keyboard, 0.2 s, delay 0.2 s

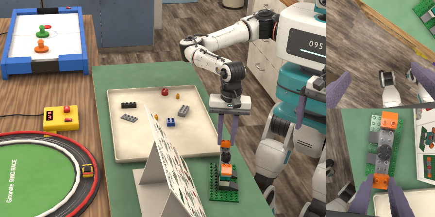R 232 911 1319, 0 100 0, -100 0 8, 30. L 492 790 1196, 0 100 0, -80 0 60, 128. Base. Camera 1042, 1 51 86, 100 -2 0

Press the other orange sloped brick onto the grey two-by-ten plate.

R> f2 x30
